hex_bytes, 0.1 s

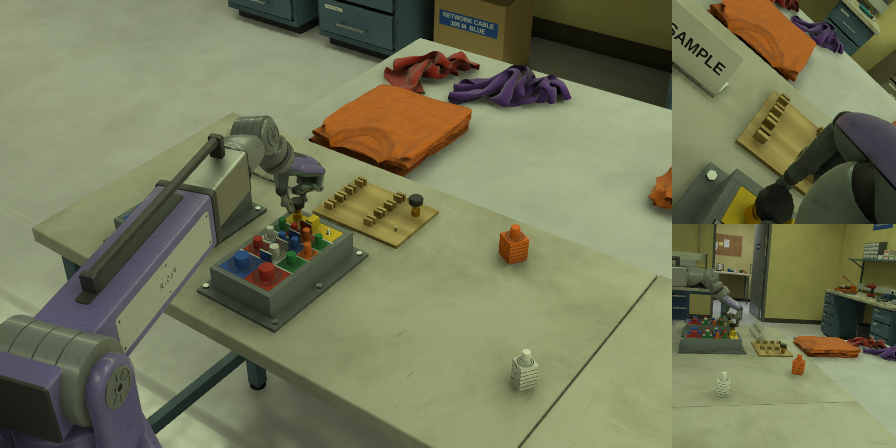R -103 1014 1510, 0 100 0, 62 0 78, 8, tips 14 28 122, 16 68 123, 6 35 80, -8 30 74, -17 31 65. Base. Camera 1115, -2 58 82, 100 3 0

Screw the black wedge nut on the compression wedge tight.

800800800800800800E017FF7D57F57F982F7FD800800800800800800800800800800800800
